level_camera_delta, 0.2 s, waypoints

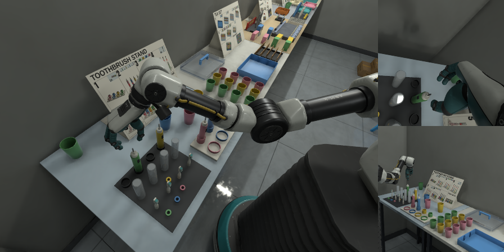R -147 445 310, 1 100 1, -90 1 -44, 44, tips 15 17 125, 24 77 125, 6 77 125, -10 40 66, -21 40 59. Base. Camera 643, 6 76 65, 100 -8 0

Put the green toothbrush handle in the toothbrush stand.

R498510501499501501499t500500500r500500499l500500500 B500500499
